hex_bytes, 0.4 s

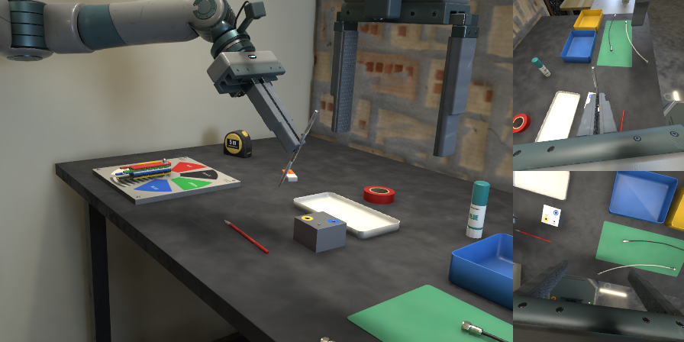R 153 115 582, 0 100 0, 65 0 -76, 128. L 64 181 809, 54 72 -44, -63 0 -78, 5. Camera 343, 1 27 96, 100 -4 0

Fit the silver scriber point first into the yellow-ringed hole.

8008008008008008000007DA7BE912804B5E7F9FFF
